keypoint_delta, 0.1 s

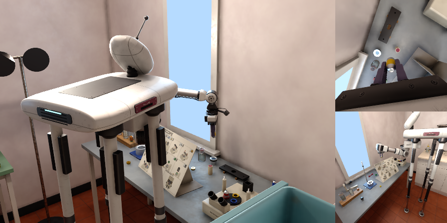R 243 774 1803, 5 100 -2, -22 -1 -97, 23. Base. Camera 1026, -1 33 94, 100 3 0

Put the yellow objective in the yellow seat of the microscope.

R501500497498500494501501505 B500500500
